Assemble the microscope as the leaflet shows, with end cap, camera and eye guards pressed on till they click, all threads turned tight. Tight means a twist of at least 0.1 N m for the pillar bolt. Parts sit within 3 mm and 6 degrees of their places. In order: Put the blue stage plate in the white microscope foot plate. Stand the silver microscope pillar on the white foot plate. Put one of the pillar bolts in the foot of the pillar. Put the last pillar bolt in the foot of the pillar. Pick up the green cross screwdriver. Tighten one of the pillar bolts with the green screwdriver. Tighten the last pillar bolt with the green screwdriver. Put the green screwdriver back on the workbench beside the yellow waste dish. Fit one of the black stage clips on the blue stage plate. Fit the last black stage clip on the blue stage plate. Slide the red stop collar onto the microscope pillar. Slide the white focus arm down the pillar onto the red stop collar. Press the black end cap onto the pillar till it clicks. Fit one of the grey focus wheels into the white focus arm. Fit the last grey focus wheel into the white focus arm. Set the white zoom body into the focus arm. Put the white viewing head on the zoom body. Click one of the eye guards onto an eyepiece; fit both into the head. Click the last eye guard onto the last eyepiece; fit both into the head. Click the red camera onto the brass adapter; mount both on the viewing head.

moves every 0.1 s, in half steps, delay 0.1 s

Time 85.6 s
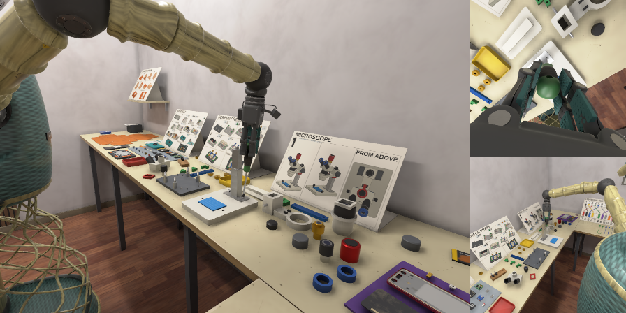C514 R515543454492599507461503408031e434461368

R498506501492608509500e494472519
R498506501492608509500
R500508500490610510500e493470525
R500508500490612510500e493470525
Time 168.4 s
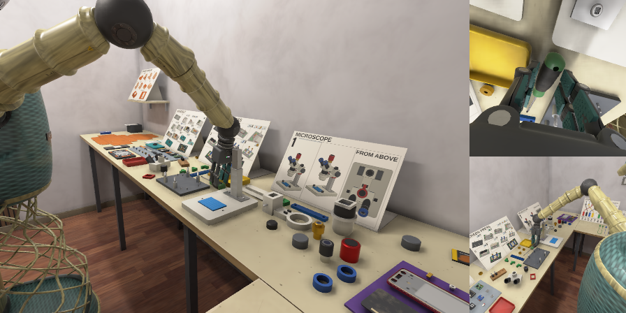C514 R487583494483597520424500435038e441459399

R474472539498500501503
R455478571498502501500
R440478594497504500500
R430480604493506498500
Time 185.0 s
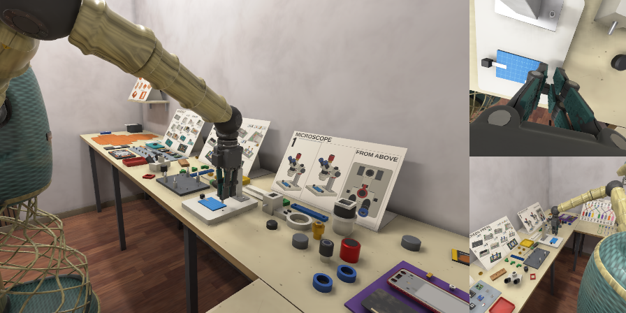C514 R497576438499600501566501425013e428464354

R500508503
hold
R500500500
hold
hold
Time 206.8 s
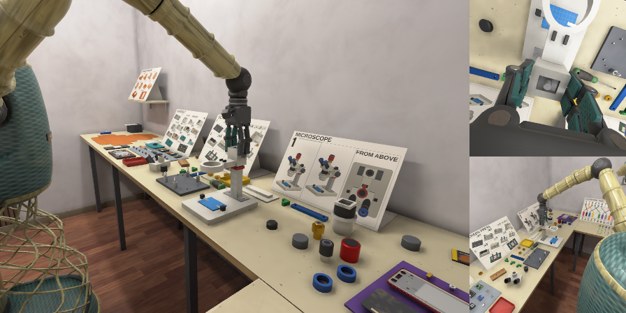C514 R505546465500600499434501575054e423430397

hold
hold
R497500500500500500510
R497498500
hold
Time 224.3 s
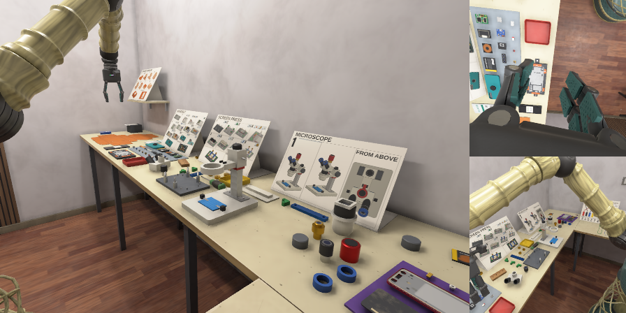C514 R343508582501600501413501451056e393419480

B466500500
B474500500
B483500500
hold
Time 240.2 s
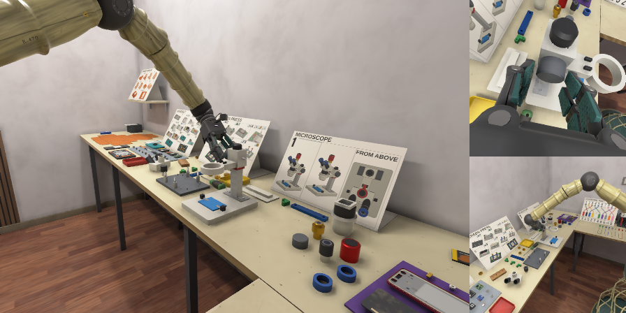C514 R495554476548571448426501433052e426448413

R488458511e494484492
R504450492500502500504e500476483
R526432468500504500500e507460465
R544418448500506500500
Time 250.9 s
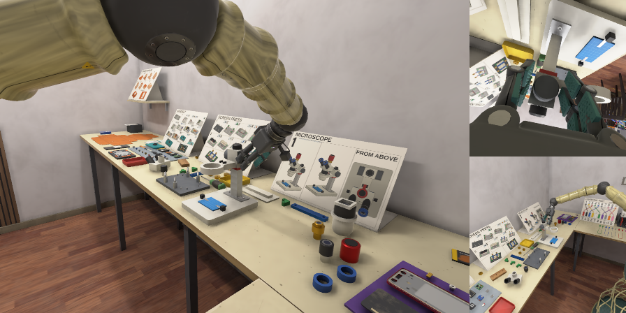C514 R515552453455571554424501434052e483476323

R553486471487500490520
R577500466479500481500
R598506457470498473500
R609510452465498466500e488476558
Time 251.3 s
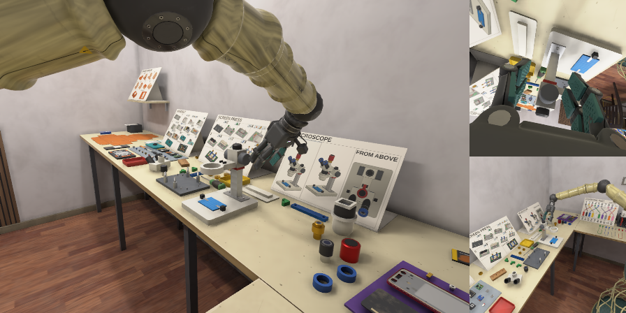C514 R529550445462581545425501434071e482472325

R609516449461498464500e488480564
R607522446458498464500e487486570
R607524443460498463500
R606526441462498466500
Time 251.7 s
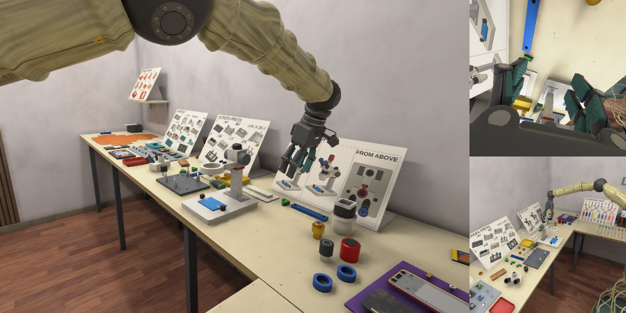C514 R552554433483597519426501433072e480468338

R604526443469500471500
R601530445480500480500
R592534447
R569536459
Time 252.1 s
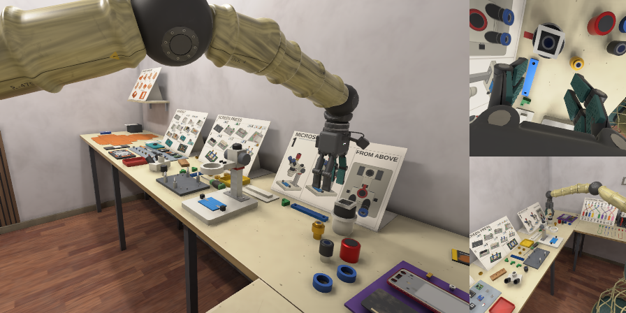C514 R574560421499600501427500432072e480473349

R542532476498500497500
R520518490
R506506495
R500500497
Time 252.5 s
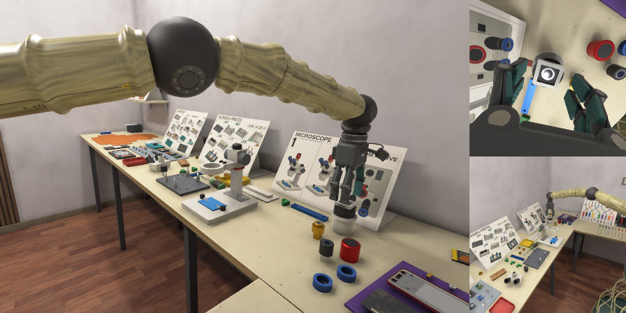C514 R583565416500600500427500432072e481485354

R500500497
hold
hold
R497512502
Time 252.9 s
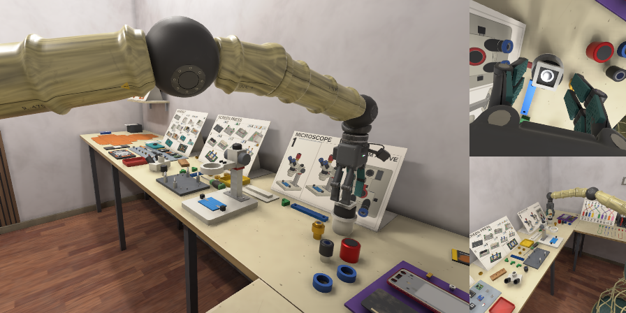C514 R583565415501600500427500432072e482485353

R498526504500498503500
R498540504
R498544501
R499534498
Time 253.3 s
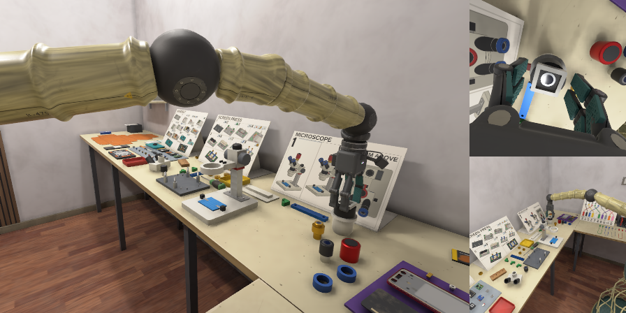C514 R583572416499600500427499431072e482489355

R499520498
R500508503
hold
hold
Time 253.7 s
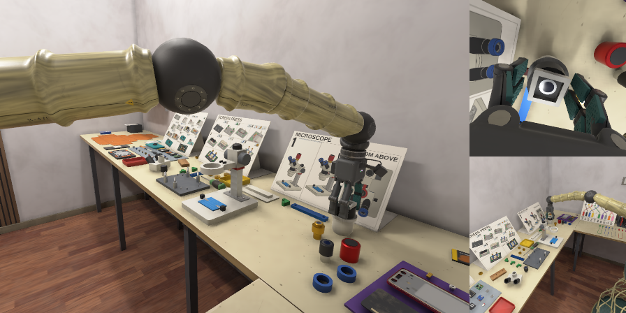C514 R583576416499600500427499431072e482492356

hold
R497498500500500500472
hold
hold
hold
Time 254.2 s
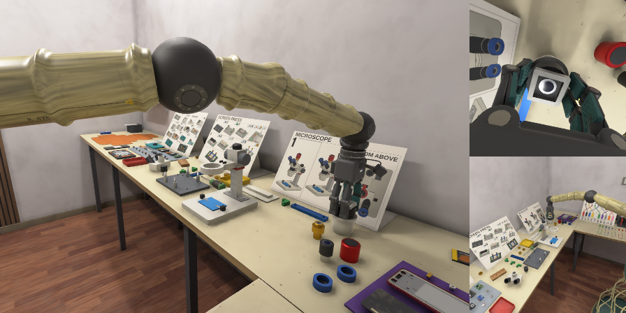C514 R583576416499600500427499431056e482491355

hold
R500498500
hold
hold
R494484502
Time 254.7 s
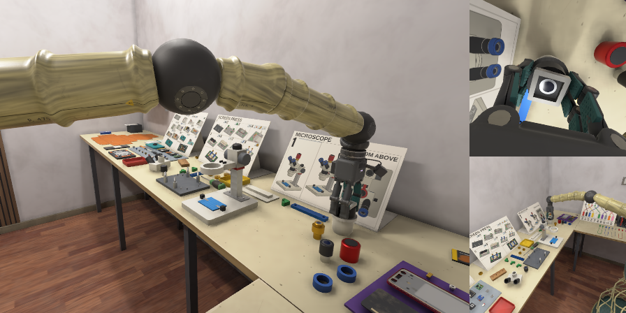C514 R583576416499600500427499431056e482492356

R485466504
R460448510e495432464
R431438518e491412452
R407430526
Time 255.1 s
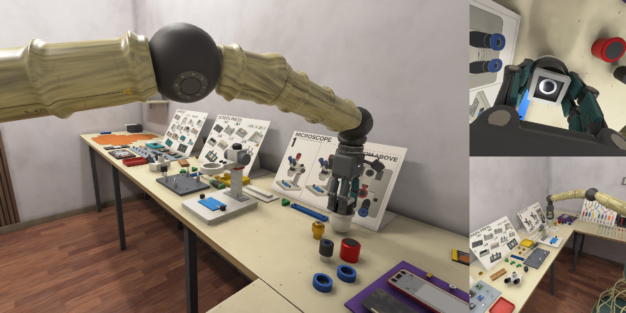C514 R579572417499600500427499431056e482484352

R397430532
R392434533500502500500
R391436531
R391436531
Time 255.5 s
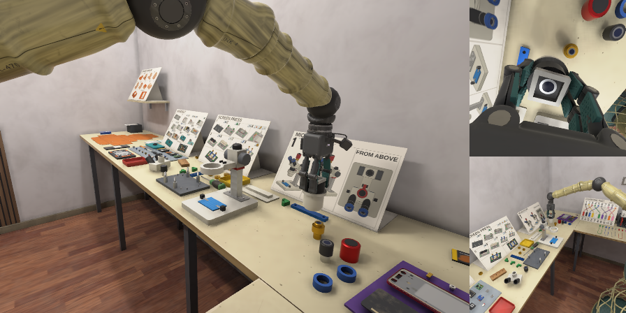C514 R559559423501600500427500432056e477462343

R392438533501500502500e471432477
R392440535
R391442534
R389440535500502500500
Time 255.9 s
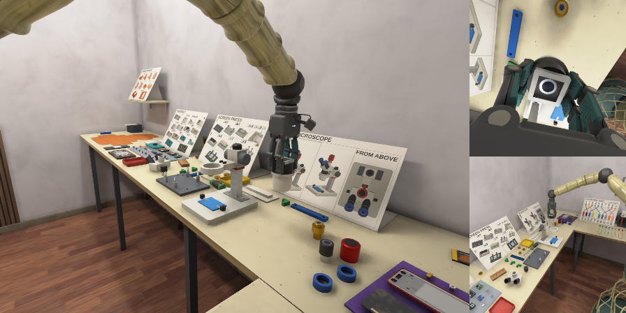C514 R536547430501600501427501432056e470446338

R389440535
R388444533e462446499
R385450533
R385456533
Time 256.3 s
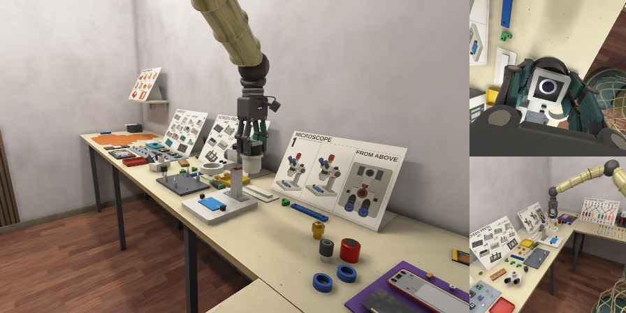C514 R512536437501600501426501433056e461433337

R387464536500502500500
R399476535
R420488527
R455506516
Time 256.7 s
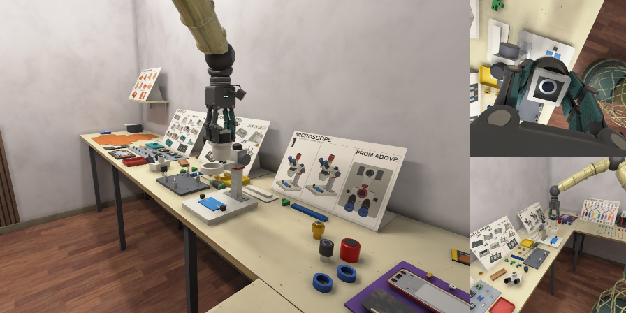C514 R489530444502600501425502434056e452422340

R483516507e506508508
R497514502e511512502
R498504501e506504501
Re501500502
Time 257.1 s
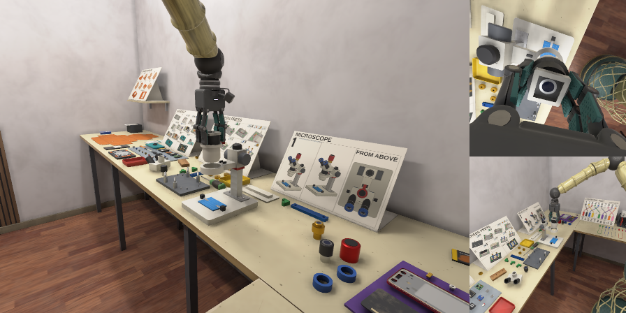C514 R483533447501600501425501434056e451422342

hold
R500496500
hold
hold
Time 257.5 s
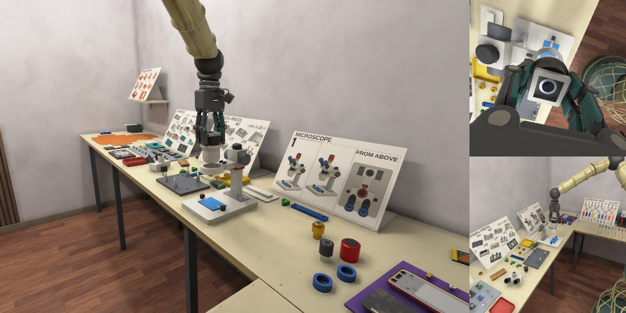C514 R483533447501600501425501433056e452422342

hold
R500502500
R503512500500500503500
R502518499
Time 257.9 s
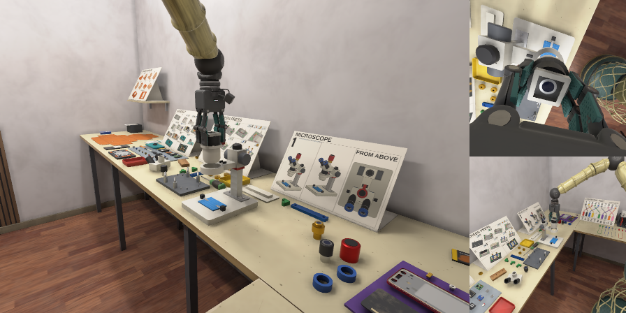C514 R483533447501600501425501434056e452423342

R500520500
R498522501
R497528502
R498538501
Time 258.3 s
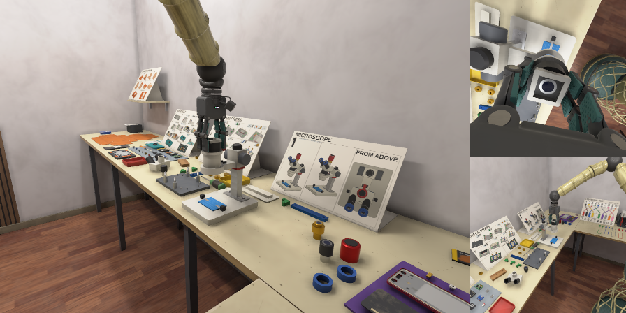C514 R484539447500600501425500434056e454425344

R500542500
R499532498
R497520500
R497508500
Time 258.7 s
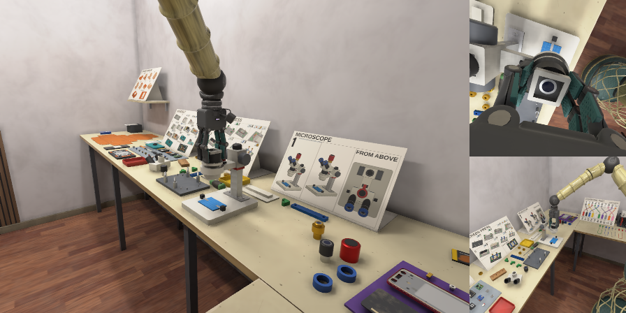C514 R484548447500600501425500434056e455428347

hold
hold
R500500500500500500512
R500498500
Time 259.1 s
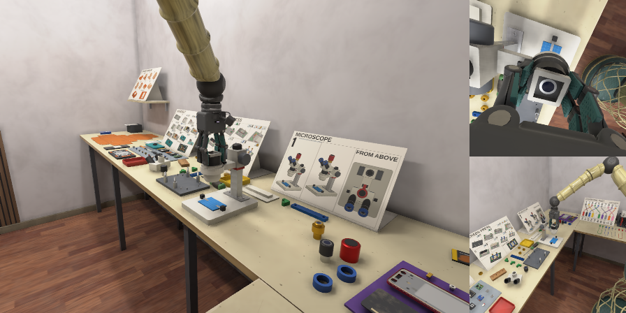C514 R484549447500600501425500434056e456428347

hold
hold
hold
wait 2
R497478500
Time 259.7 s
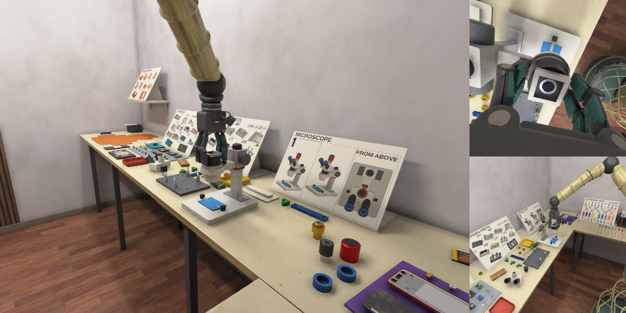C514 R484549447500600501425500434068e456428347

R498456501
R497446502
R493452508
R483468527500496500500
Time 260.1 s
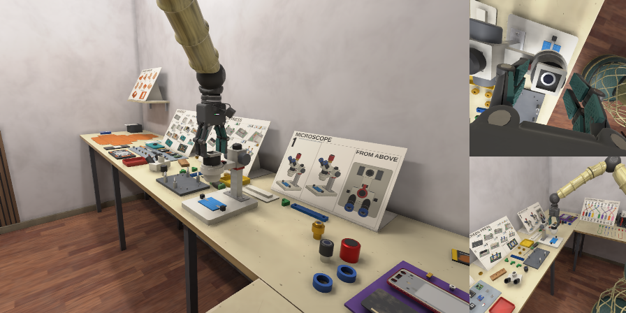C514 R483542447500600501425501434068e454425345

R469486553500494500478e493504538
R452498580500490500500
R441506598500488500500
R435510608500486500500
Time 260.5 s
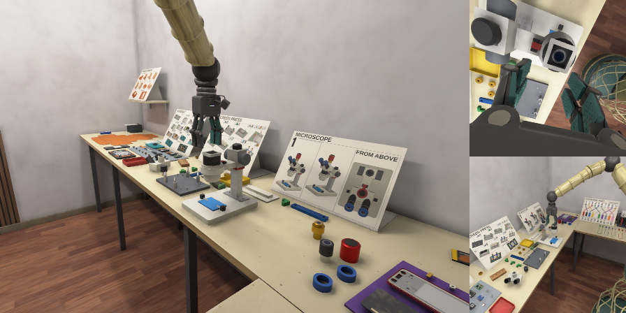C514 R478537457500600501428500430052e451425353

R433514607500484500500
R431518606500484500500e476530592
R430522604502482499500e477534589
R429528600502482499500e474536589
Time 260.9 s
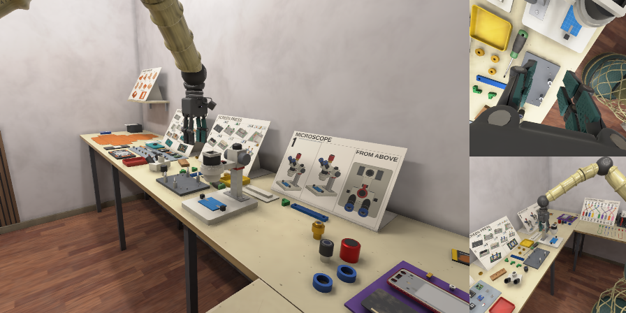C514 R464540480500600500436500423046e446430373

R425532600502480499500e469540590
R424536599501480502500
R424538596501480502500
R426536592502482499500
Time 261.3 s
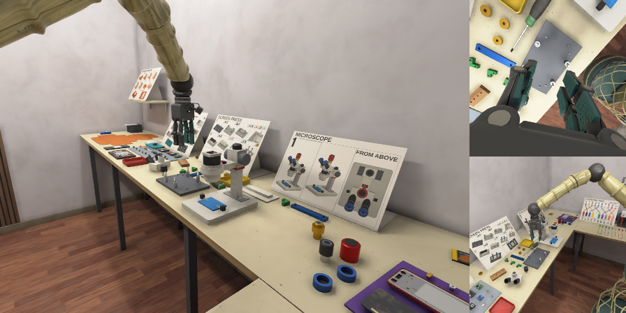C514 R448547502500600500448499414046e440439393

R426534592502482499500
R423534594502482499500
R425538593502482499500e453562577
R423538592502484499500e450568574
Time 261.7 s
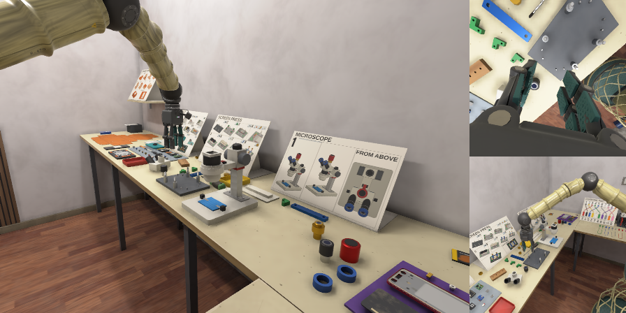C514 R432555523500600499461499408046e430450412

R425536593503484500500
R425536593503486500500
R430538587502488499500
R444538569502490499500
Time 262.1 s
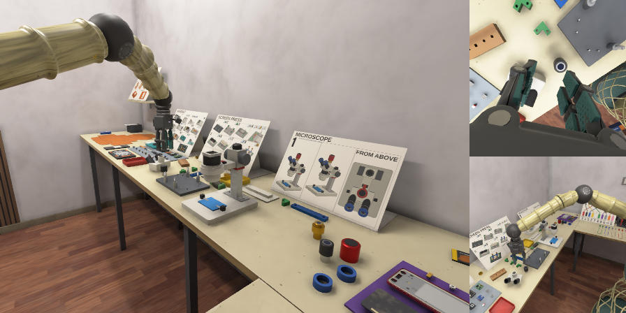C514 R416562543499600499472499404046e418466429

R463532545502494499500
R484518522
R494506509502498499500
R500500503
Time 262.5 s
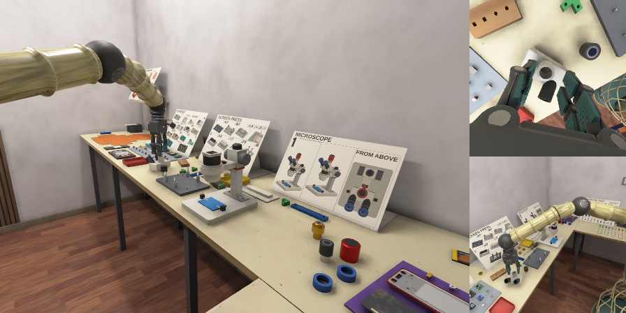C514 R408569554500600499476499403046e408478438

hold
R500500500
R502500499
R502502499
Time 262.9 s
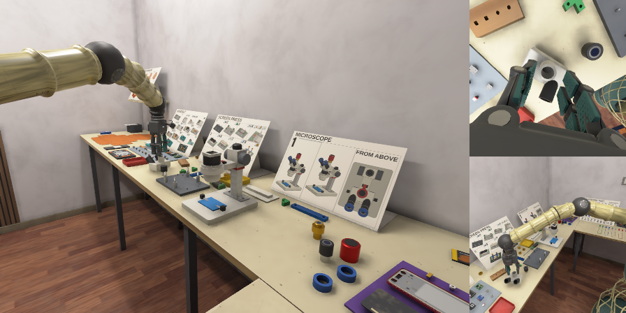C514 R407569554500600500477500403046e408479438

R506510501
R508520501
R506530501
R503534500
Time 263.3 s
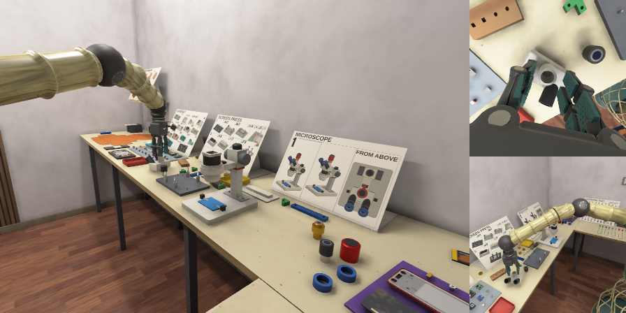C514 R409572554500600500477500403046e408480439

R500530500
R500522500
R500512500
hold
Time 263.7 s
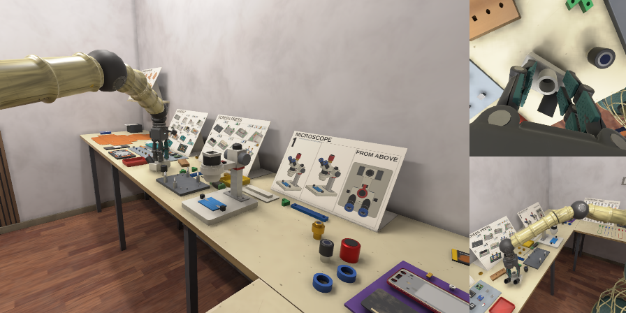C514 R409578554500600500477500403047e408484439

R499504498500500500500
hold
hold
R500504500500500500471
